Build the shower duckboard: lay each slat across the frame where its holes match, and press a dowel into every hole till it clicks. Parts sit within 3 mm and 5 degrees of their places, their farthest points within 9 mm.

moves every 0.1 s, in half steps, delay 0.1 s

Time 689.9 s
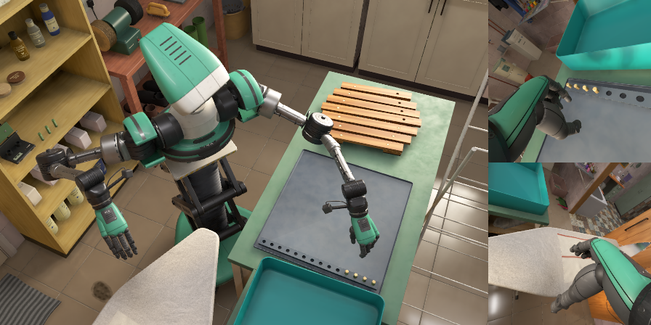C551 R383799420501600500551499414096t515488623i521606624m504606625r488607622l472604602e312789490 L566846429501600501468499595025t515481624i515426625m507456574r490460566l479461559e543809533

hold
hold
hold
hold
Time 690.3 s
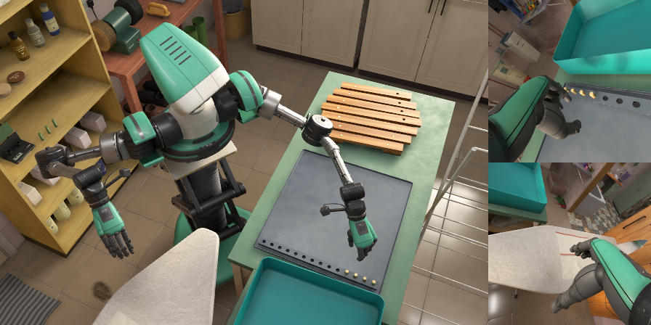C551 R384799421500600500550499414096t515488623i521606624m504606625r488607622l472604602e313789490 L567846429500600501468500595025t515481624i515426625m507456574r490460566l479461559e543809534

L487500485t500498500i500502500
L478502474t500493500i500507500
L468508459t500499500i500501500
L463514453t501495499i501505499m500500498r500500499l500500499
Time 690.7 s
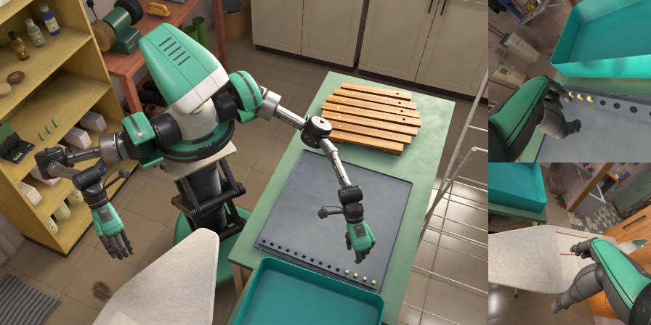C551 R384799421501600500550499414096t515488623i521606624m504606625r488607622l472604602e312789490 L564846425500600501468499595019t515477624i515429625m507456574r490460566l479461559e540809529

L469520463t500498500i500503500m499500500r500500501l500500501
L483522480t500497501l500500501
L496516495t500498501m500500501
Lt500496500i500503500
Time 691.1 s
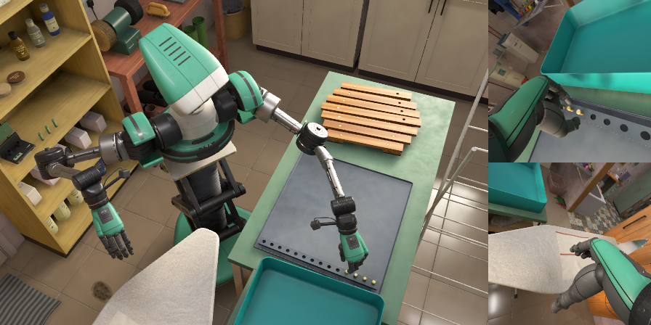C551 R384799421501600500550500414096t515488623i521606624m504606625r488607622l472604602e313789490 L558850418500600501468499595015t515474624i515432625m506456574r490460566l479461560e537810524

L501500502t500498499i500501500
Lt500494498i500506499m500500499r500500498l500500498
L499502498t500501500i499500500m499500500r500500499l500500499
L505512496498500501500t500497500i500503500m500500499
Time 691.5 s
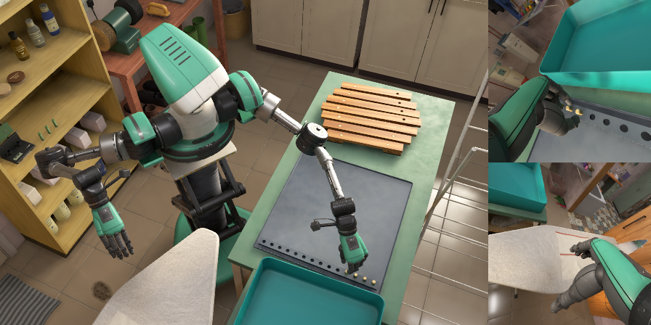C551 R384799421501600500550499414096t515488623i521606624m504606625r488607622l472604602e313789490 L559851418500600501468500595009t515470623i515436625m506456574r490460566l479461559e537810524

L509522495t500494499i501505499m500500497r500499498l500500498
L509530495t500500501i500501500m500500501r500500501l500500501
L505530496t500499500i500502500m500500501r500500501l500500501
L503526497t499504501i499497501m500500502
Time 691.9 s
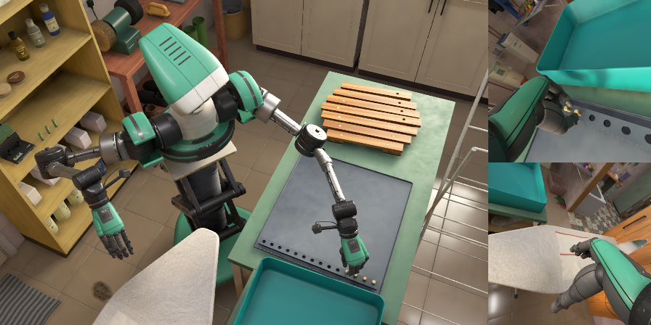C551 R384799421501600500550499414096t515488623i521606624m504606625r488607622l472604602e313789490 L560856417500600500468500595006t515468624i516438625m506457573r490460565l478461559e536811523

L502520499t500502500
L500512500
hold
hold
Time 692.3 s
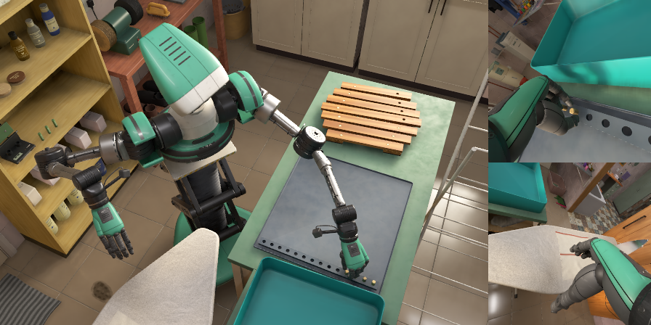C551 R384799421501600500550499414096t515488623i521606624m504606625r488607622l472604602e313789490 L560859417500600500468500595009t515470624i515436625m506456574r490460566l478461559e535812523

Lt500498500i500503500
Lt500496500i501505500
Lt500496500i501505500
Lt500496500i501505500
Lt500497500i500503500
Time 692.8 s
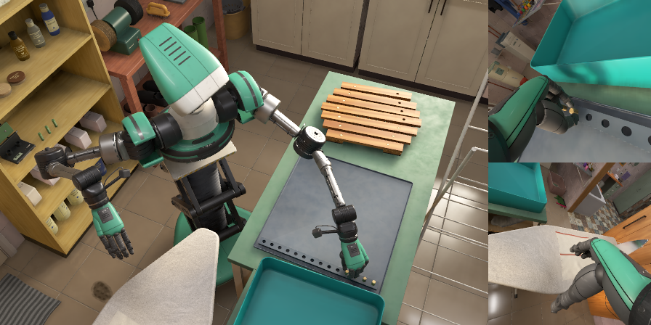C551 R384799421501600500550499414096t515488623i521606624m504606625r488607622l472604602e313789490 L560859417500600500468500595003t515467624i516440626m506456574r490460566l478461559e535812523

Lt500499500
L500496500i500503499m500500499r500500499l501500499
L500486500t500497499i500504499m500500498r500500498l501500498
L500472500m500500497r500500497
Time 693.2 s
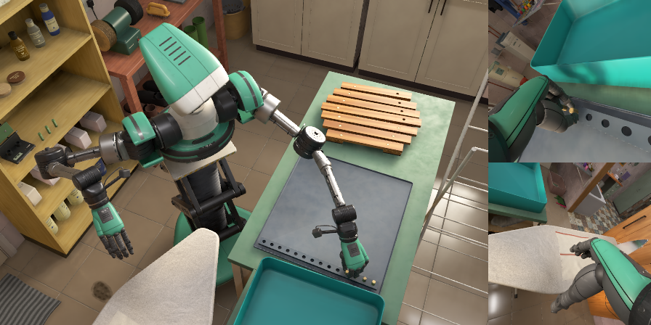C551 R384799421501600500550499414096t515488623i521606624m504606625r488607622l472604602e313789490 L560859417500600500468500595002t515466624i516442626m506456573r490460565l479461559e535812523

L501456502
L501444502l500500499
L501446502m500500499
L498460501
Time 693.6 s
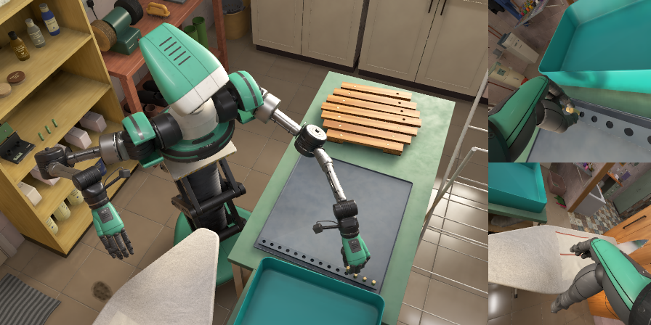C551 R384799421501600500550499414096t515488623i521606624m504606625r488607622l472604602e313789490 L560849417500600500468500595001t515466624i516443626m506456571r491460563l479461557e536809523

L500478500
hold
hold
hold
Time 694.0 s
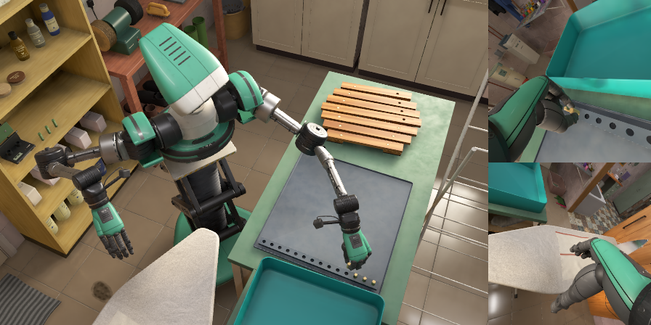C551 R384799421501600500550500414096t515488623i521606624m504606625r488607622l472604602e313789490 L560845417500600500468500595001t515466624i516443626m506456571r491460563l479461557e537808522

B499502501
B497507505
B494514511
B491521517
B487528522
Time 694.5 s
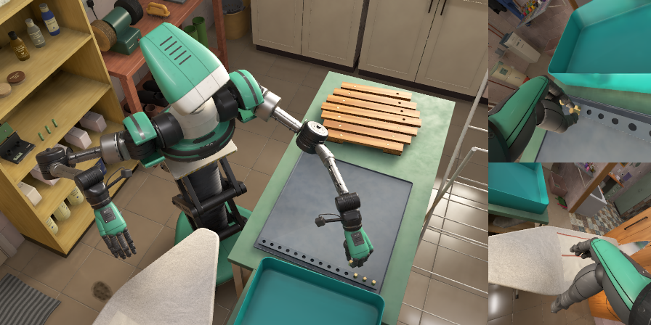C551 R388799422501600500552500415096t515488623i521606624m504606625r488607622l472604602e318789491 L565846423500600500466500594001t515466624i516443626m506456571r491460563l479461557e541808530

L505498506 B484534526
B482539530
B480542534
B478546537
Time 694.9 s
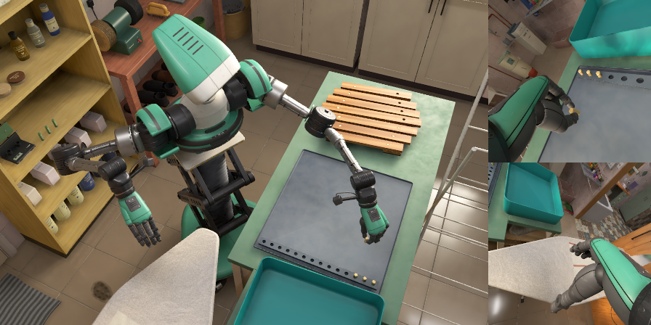C551 R408799434501600500559500419096t515488623i521606624m504606625r488607622l472604602e332789497 L584845448500600500458500591001t515466624i516443626m506456571r491460563l479461557e551808554

B477548539
L499498503 B477550540
B476550540
B476550539
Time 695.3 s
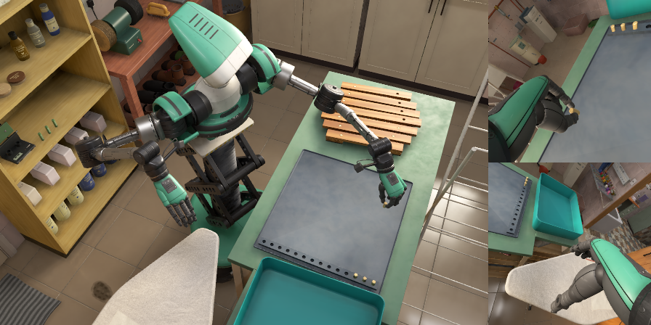C551 R434799451501600500568500426096t515488623i521606624m504606625r488607622l472604602e352789505 L607845486500600500448500586001t515466624i516443626m506456571r491460563l479461557e562808588

B477548538
B479545536
B481541533
B483536529
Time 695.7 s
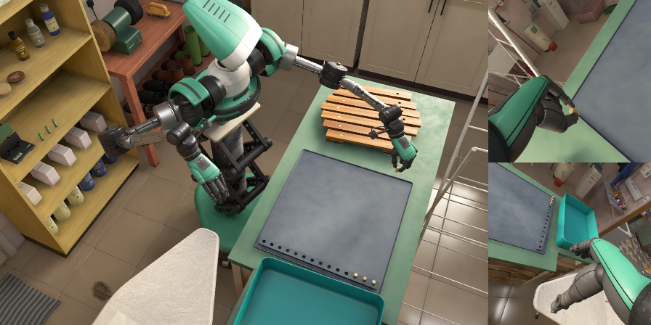C551 R456799472500600500575499434096t515488623i521606624m504606625r488607622l472604602e368789515 L624845525500600500439500579001t515466624i516443626m506456571r491460563l479461557e569808620

B486531525
B489525520
B492518514
B495510508
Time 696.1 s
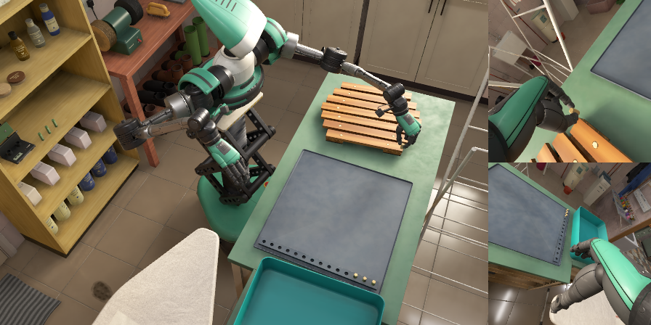C551 R469799485500600500580499440096t515488623i521606624m504606625r488607622l472604602e377789521 L633845550500600500434500575001t515466624i516443626m506456571r491460563l479461557e571808638

hold
hold
hold
hold
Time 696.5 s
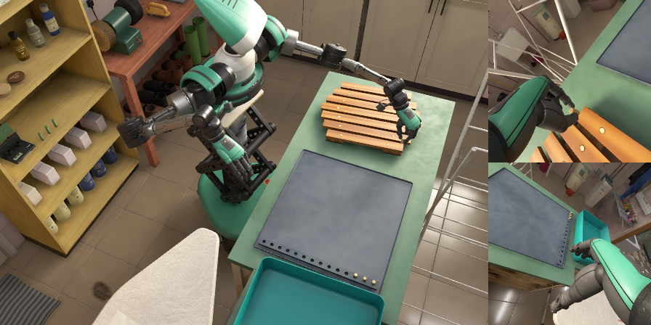C551 R470799486501600500580500440096t515488623i521606624m504606625r488607622l472604602e377789522 L634845552500600500433500574001t515466624i516443626m506456571r491460563l479461557e571808640

hold
hold
hold
hold
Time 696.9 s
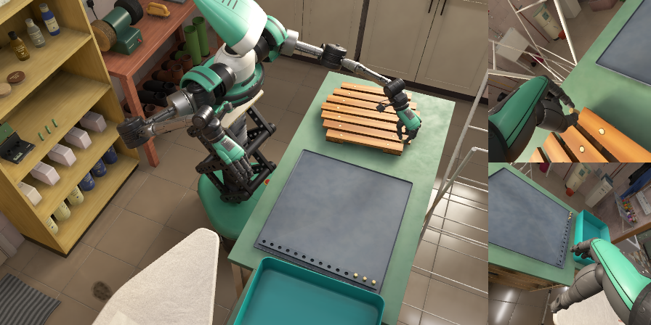C551 R470799486501600500580499440096t515488623i521606624m504606625r488607622l472604602e378789522 L634845553500600500433500574001t515466624i516443626m506456571r491460563l479461557e571808640

hold
hold
L505498515
L510496533
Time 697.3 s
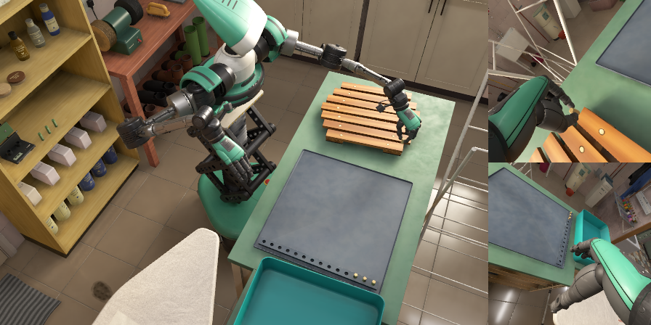C551 R470799486501600500580499440096t515488623i521606624m504606625r488607622l472604602e378789522 L634845552500600500433500574001t515466624i516443626m506456571r491460563l479461557e571808641

L517496555498500501500
L522494571
L526492586498500501500
L528492592498502501500
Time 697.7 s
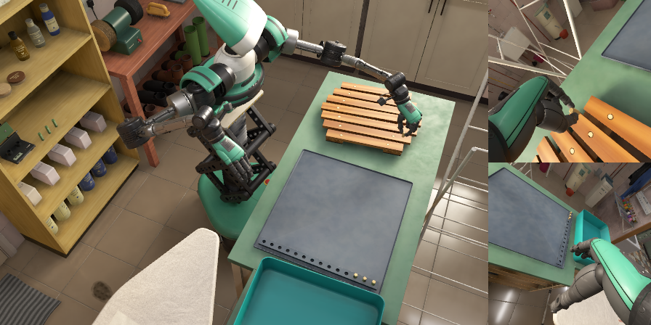C551 R470799486501600500580500440096t515488623i521606624m504606625r488607622l472604602e377789522 L638844565500600499433501574001t515466624i516443626m506456571r491460563l479461557e572809652

L529494596
L529494594497500503500
L526496586
L522502571
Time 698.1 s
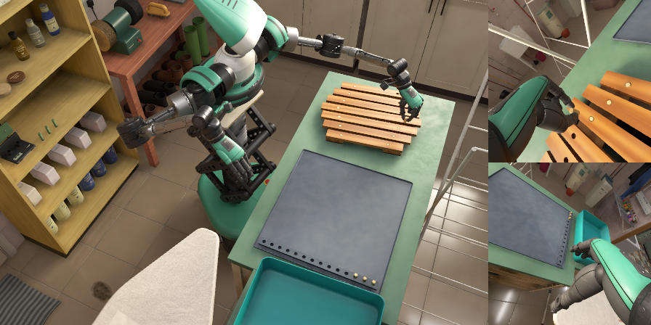C551 R470799486501600500580499440096t515488623i521606624m504606625r488607622l472604602e377789522 L644843584499600497433501575001t515466624i516443626m506456571r491460563l479461557e571809666

L513512544e496496528
L506518521
L502514508
hold
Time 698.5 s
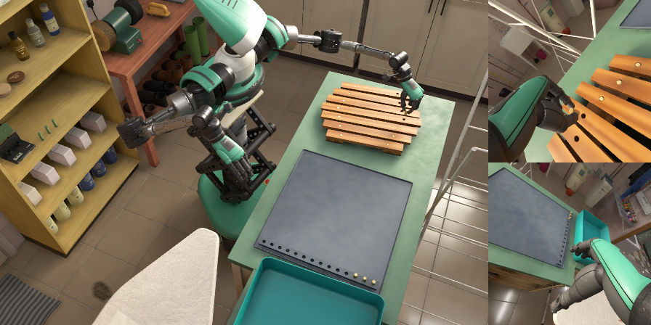C551 R470799486501600500580499440096t515488623i521606624m504606625r488607622l472604602e377789522 L646846593498600497434501575001t515466624i516443626m506456571r491460563l479461557e571809670

hold
hold
L498514499
L497528497498502499500
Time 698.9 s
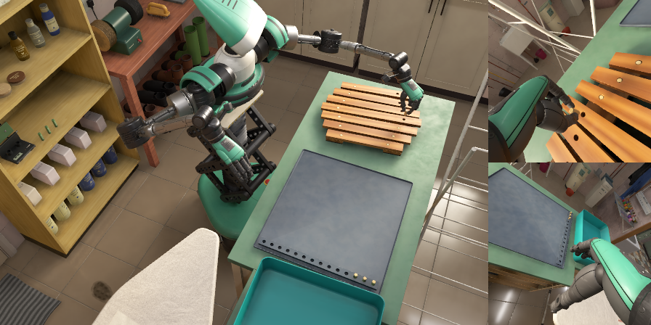C551 R470799486501600500580499440096t515488623i521606624m504606625r488607622l472604602e378789522 L646847593498600497433501575001t515466624i516443626m506456571r491460563l479461557e571810670

L499532498
L500524500
L500518500
L500512500
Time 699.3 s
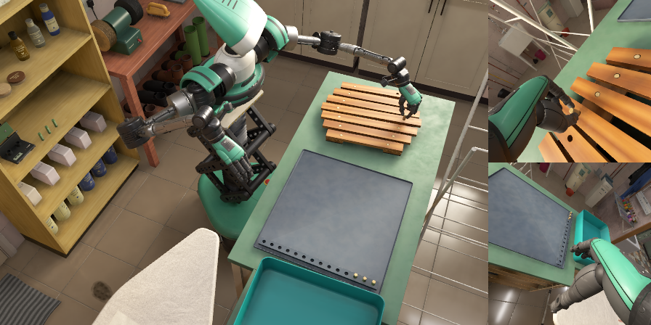C551 R470799486501600500580499440096t515488623i521606624m504606625r488607622l472604602e378789522 L646853592499600496434502575001t515466624i516443626m506456571r491460563l479461557e570812670

L500506500
hold
hold
L499506498
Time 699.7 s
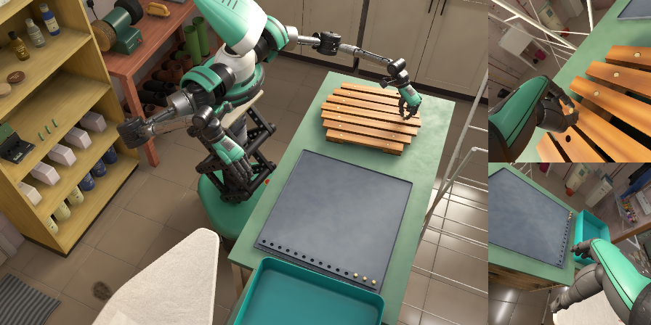C551 R470799486501600500580499440096t515488623i521606624m504606625r488607622l472604602e378789522 L646853592499600496434502575001t515466624i516443626m506456571r491460563l479461557e570812670

L499510496
L497508497
L498504494
L498502494
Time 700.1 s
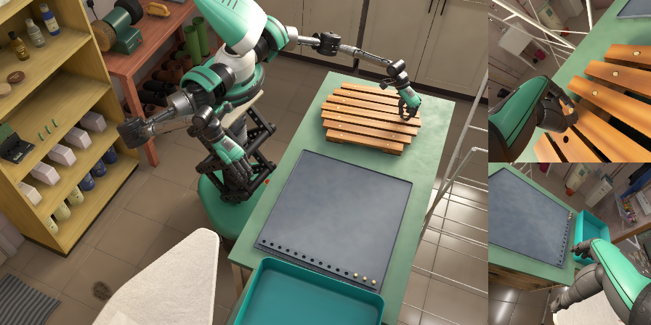C551 R470799486501600500580499440096t515488623i521606624m504606625r488607622l472604602e378789522 L646855592499600496434502575001t514466624i516443626m506456571r491460563l479461557e570813669

L498502494
L499502498
L501502502
hold
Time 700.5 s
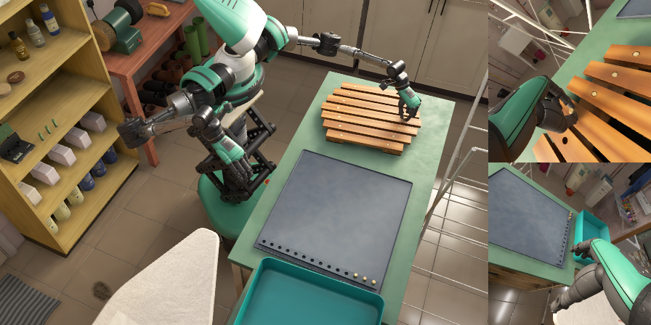C551 R470799486501600500580499440096t515488623i521606624m504606625r488607622l472604602e378789522 L646855592499600496434502575001t514466624i516443626m506456571r491460563l479461557e570813669

hold
L499502498
L498500494
hold
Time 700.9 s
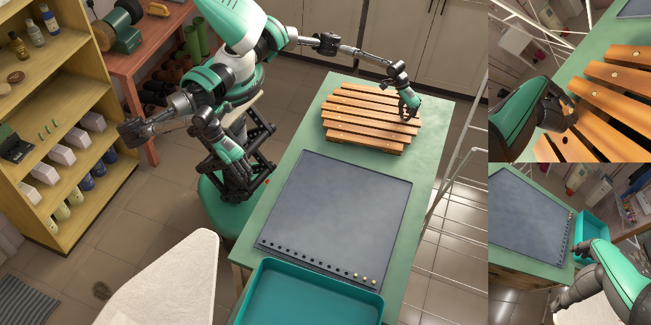C551 R470799486501600500580499440096t515488623i521606624m504606625r488607622l472604602e378789522 L646855591499600496434502575001t514466624i516443626m506456571r491460563l479461557e570813669

hold
L501502502
L501502504
L501502504
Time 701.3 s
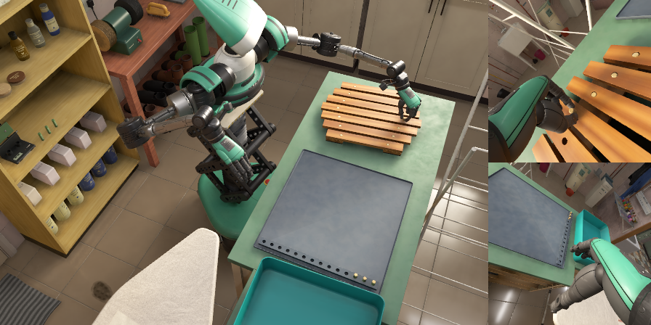C551 R470799486501600500580499440096t515488623i521606624m504606625r488607622l472604602e378789522 L646855591499600496434502575001t515466624i516443626m506456571r491460563l479461557e570813669

hold
hold
L501500502t500499500i500501500
Lt499500500i500501500
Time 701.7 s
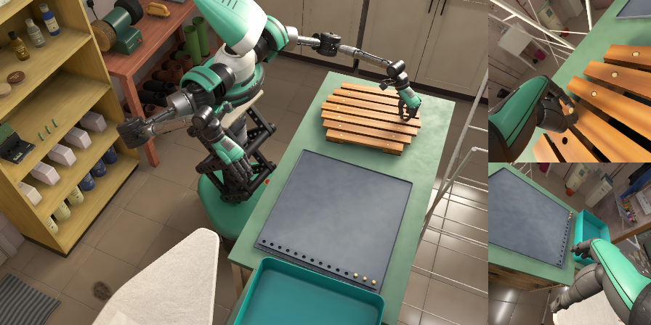C551 R470799486501600500580499440096t515488623i521606624m504606625r488607622l472604602e378789522 L646855591499600496434502575001t515466624i516442626m506456571r491460563l479461557e570813669

Lt500501500i500499500
L501496502t500502500i500498500
L501484502t500503500i500497500
L499472502502500501500t500503500i499497500
